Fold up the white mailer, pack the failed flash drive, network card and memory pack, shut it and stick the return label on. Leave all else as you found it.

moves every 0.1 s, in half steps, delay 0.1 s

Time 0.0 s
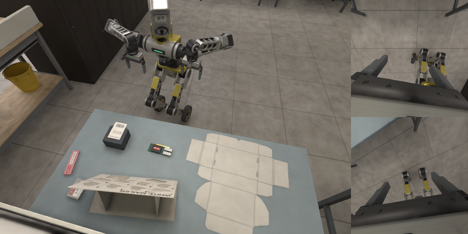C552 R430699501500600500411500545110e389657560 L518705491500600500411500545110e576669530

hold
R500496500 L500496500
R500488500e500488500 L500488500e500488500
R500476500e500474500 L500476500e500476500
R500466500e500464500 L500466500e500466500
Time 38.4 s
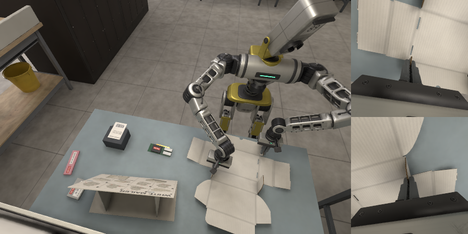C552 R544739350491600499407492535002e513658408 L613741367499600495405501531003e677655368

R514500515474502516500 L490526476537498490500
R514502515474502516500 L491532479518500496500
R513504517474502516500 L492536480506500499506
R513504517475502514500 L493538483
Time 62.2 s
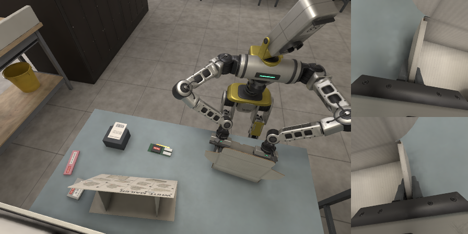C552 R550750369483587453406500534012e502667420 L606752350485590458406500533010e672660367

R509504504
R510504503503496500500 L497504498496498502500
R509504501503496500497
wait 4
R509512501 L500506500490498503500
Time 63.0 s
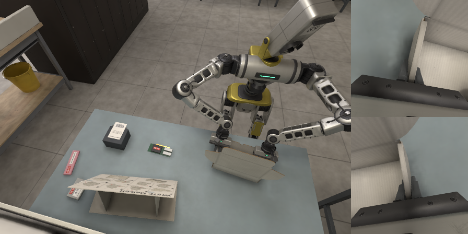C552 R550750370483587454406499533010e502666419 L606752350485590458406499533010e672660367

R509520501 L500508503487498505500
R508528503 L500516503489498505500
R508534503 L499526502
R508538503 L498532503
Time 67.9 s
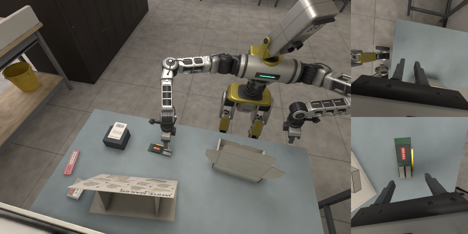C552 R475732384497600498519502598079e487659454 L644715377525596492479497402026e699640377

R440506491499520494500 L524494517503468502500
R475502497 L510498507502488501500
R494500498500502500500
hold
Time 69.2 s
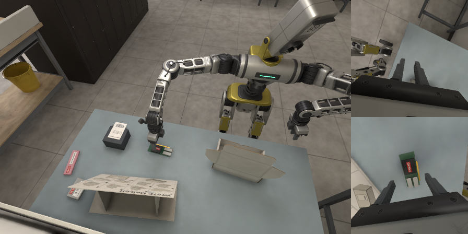C552 R467732383500600498528502596079e487660451 L648714380525597497493498400026e703640379

R502570501503500500500
R499582502
R500572500
R500554500502500501500
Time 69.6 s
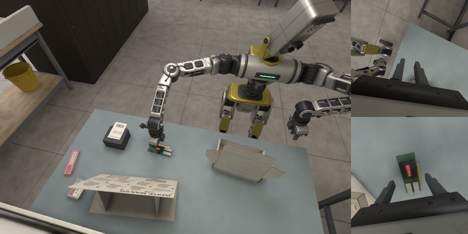C552 R467745384500600500528500596079e488664448 L648714379525597497493498400026e703640379

R500536500
R500518500
hold
R500500500
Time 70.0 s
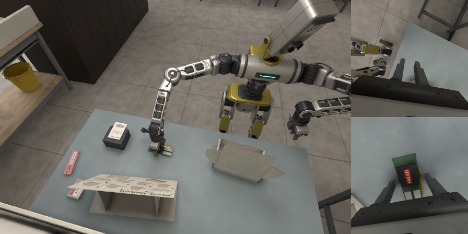C552 R467753384499600501528500596079e489667445 L648714380525597497493498400026e703640379

hold
R500500500500500500465
hold
hold
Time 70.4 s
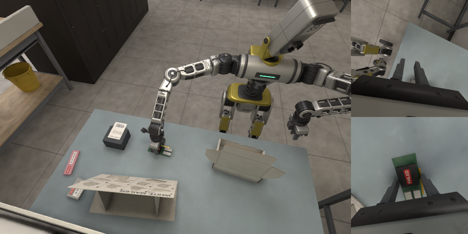C552 R467753384499600501528500596047e489667445 L648714379525597497493498400026e703640379

hold
R500494500
R503460500500500500495
R514426500
R550426506
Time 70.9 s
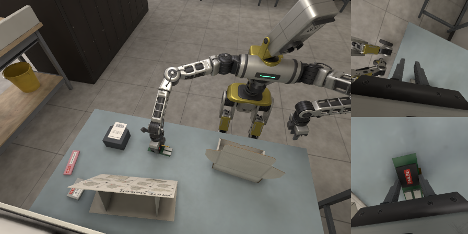C552 R467750384499600501528500596048e489666446 L647714379525597497493498400026e703640379

R585444509e492474539 Le500502500
R603458510e495480531
R609468512e498488520
R612472511500502497500
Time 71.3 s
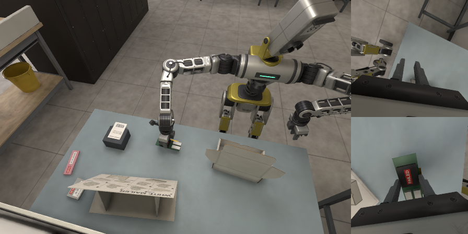C552 R483736385499600500528500596048e487660454 L648714379525597497493498400026e703640379

R614472513
R613470510
R613472510
R613472510
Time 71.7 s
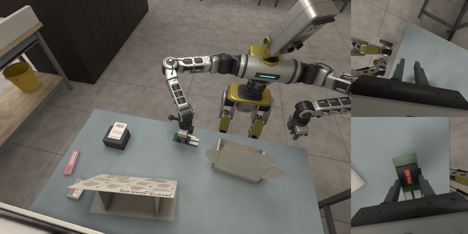C552 R508730388499600500529500596048e487659455 L648714380525597497493498400026e703640379

R613474507500502500500e510476455
R613478497
R613482483
R609492465500502497500
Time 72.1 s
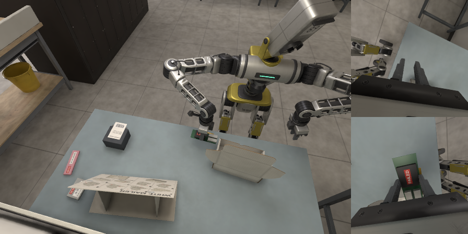C552 R536724388499600500530501595048e491653439 L648714380525597497493498400026e703640379

R600500449
R596504438
R595506433e575496401
R593508432500502500500e581496411
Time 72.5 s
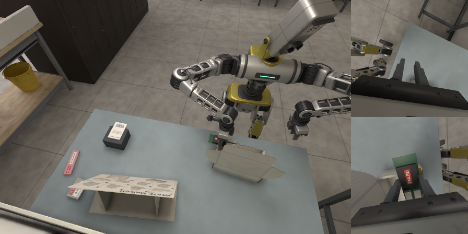C552 R556724378500600500531500595048e501652422 L647714379525597497493498400026e703640379

R588514432
R565538451498502499500
R537562470
R513578485
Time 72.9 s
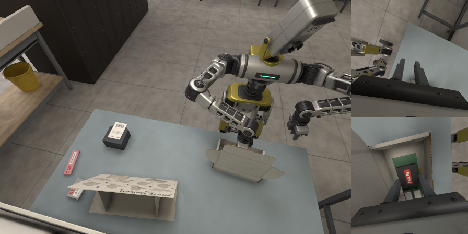C552 R576730364500600500532500595048e520657403 L648714379525597497493498400026e703640379

R502582497
R498574499
R498560499
R498540499
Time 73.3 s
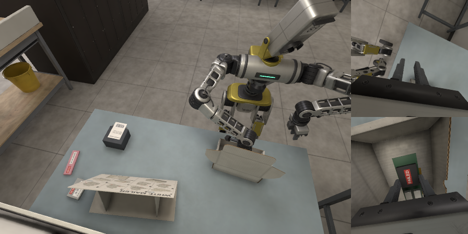C552 R577746363500600500532500595048e522664401 L648714379525597497493498400026e703640379

R499526502
R499512502
hold
hold
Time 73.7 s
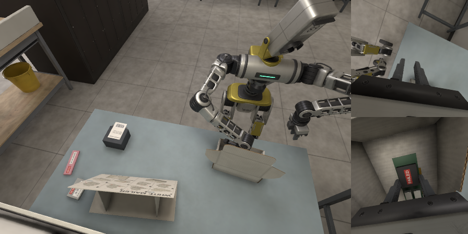C552 R577752363500600500532500595048e523668401 L648714379525597497493498400026e703640379

hold
hold
R500500500500500500516
hold
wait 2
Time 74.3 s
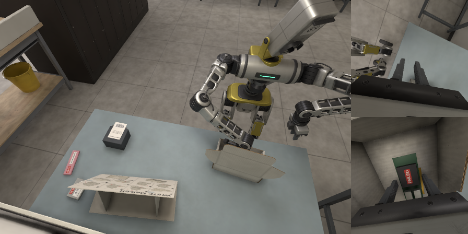C552 R577752363500600500532500595064e523668401 L648714379525597497493498400026e703640379

R500494500
R500458500
R500418500e488450506 Le500500500
R500396500e486436510
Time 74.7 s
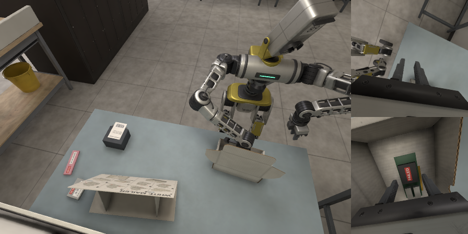C552 R577743363500600499532501595064e521662402 L648714379525597497493498400026e703640379

R498390503500496500500
R489408519500476500500
R478434534501454498500
R471460543503440500500
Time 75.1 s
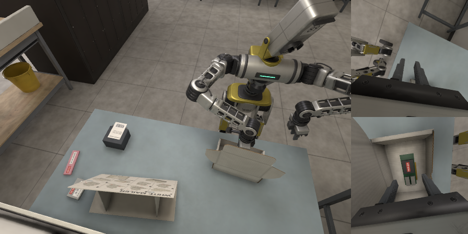C552 R575724366500600499520501598064e518653405 L648714379525597497493498400026e703640379

R471478548502436501500
R469486549500434500500
R468486548500432500500
R468486548500434500500
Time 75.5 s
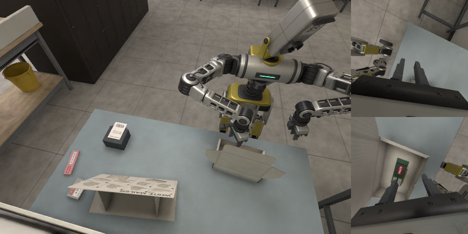C552 R568719377501600499471501596064e509651413 L648714379525597497493498400026e703640379

R469486549502434501500e468488541
R469486549502432501500
R471486548500432500500
R469486549500434500500
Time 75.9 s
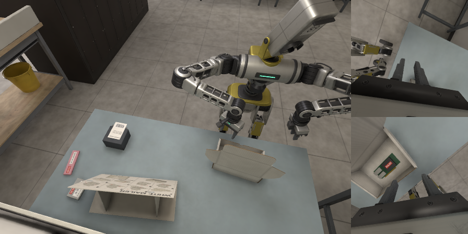C552 R561716388501600500427501568064e501649423 L648714379525597497493498400026e703640379

R469484547499436502500
R473486542502442501500
R478490534502452501500
R489496519500474500500
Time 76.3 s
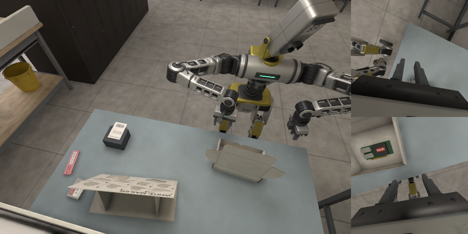C552 R555712398500600499403501524064e493651436 L648714380525597497493498400026e703640379

R498498506500492500500
R500500500
hold
hold
B495500494
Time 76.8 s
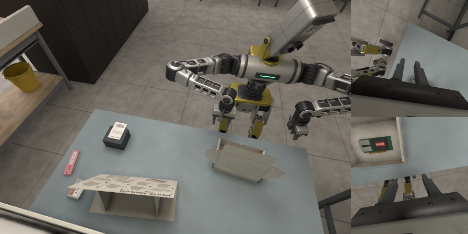C552 R554712399500600499402501521064e493651437 L648714379525597497493498400026e703640379

B488500485
B479500474
B470501464
L499500502 B462502454
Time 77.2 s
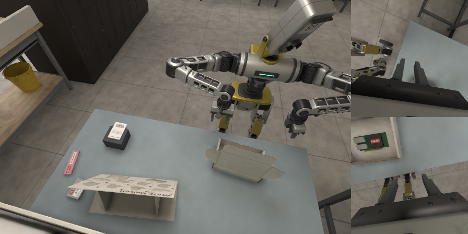C552 R552712406500600500403500525064e493651447 L645714383525597496489498401026e700640380

R500498503 B456502445
B450503438
R499500502 B445503433
R500500503 B442504429
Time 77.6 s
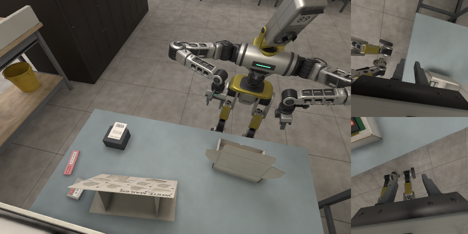C552 R549712436500600499409501541064e497651486 L636714398524597492473498404026e691640386

L500498500 B439504425
B438505423
B438505423
B440504425
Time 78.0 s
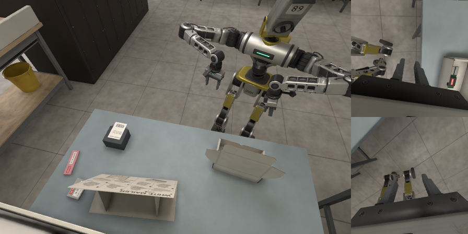C552 R553712479500600499421501561064e514651539 L629714421521597486451498413026e679640397

L500502500 B442504428
B445504433
B450503439
L501500498 B457502446
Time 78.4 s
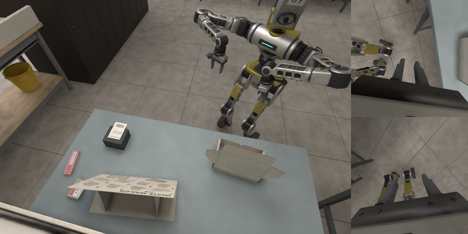C552 R566712518500600499436501577064e541651585 L627714445518597482433498426026e670640410

B464502454
B471501463
R500500497 B478500473
L501500498 B487500484
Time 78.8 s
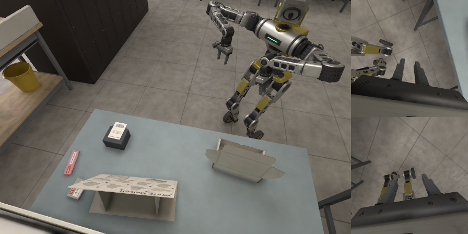C552 R580712542500600499449501586064e567651615 L629714461514597479422498437026e666640420

R498500496
B503500499
B509500497
B514500494
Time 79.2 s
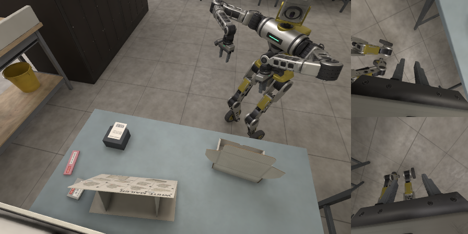C552 R581712544500600499451501587064e568651615 L629714462514597479421498439026e664640420

B519500491
B523499489
B528499487
B534500485
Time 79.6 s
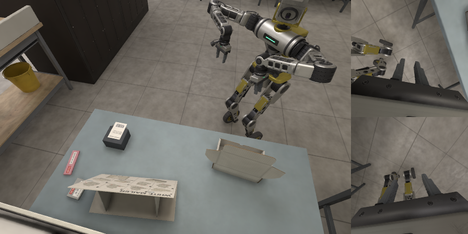C552 R575712543500600499453500588064e564651614 L620714459513597479419498441026e656640417

B539500483
B543499481
B547499478
B551499477
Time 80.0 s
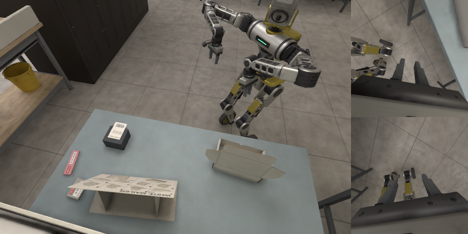C552 R558712540500600499458500591064e549651612 L598714454512597478416498446026e627640408

L498502499 B554499476
B558498474
B561498472
R499502502 B564498471
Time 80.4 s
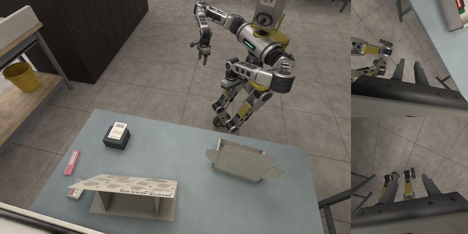C552 R536712538500600499466500594064e532651610 L569714448510597477412498453026e593640400

B566498470
B568498470
B570498469
B571498468
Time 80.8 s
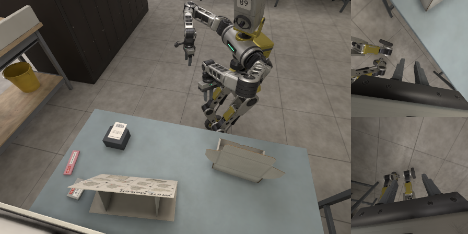C552 R513712537500600499473501596064e518651609 L539714445508597477408498460026e564640396

B572498468
B572498468
B572498467
B572498467
